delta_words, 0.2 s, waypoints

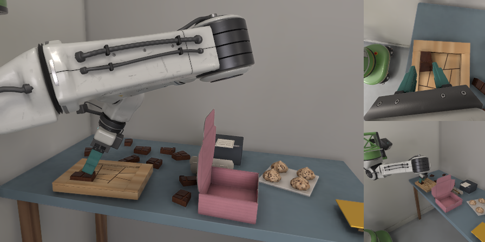R -242 328 732, -45 89 0, -10 -5 99, 42. Camera 402, 1 26 97, 100 -3 0

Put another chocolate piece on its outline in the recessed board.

R right 33 up 2 near 8 tipaway 5 ccw 17 tipright 7 open 13
